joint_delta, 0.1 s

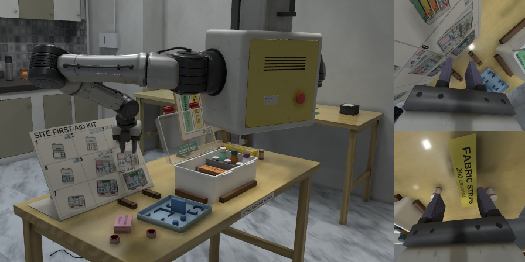R joints 76 53 -101 79 86 -66 13, 557 -403 110, 0 1 -100, 25 -97 -1, 68. L joints 95 58 -124 128 57 -51 47, 423 231 179, 28 -19 -94, -57 -82 0, 30. Torso joints 407. Base. Camera -896 827 588, 81 -54 -23, -55 -83 3

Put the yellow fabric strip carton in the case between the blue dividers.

R489490506453510507461500 B500500500
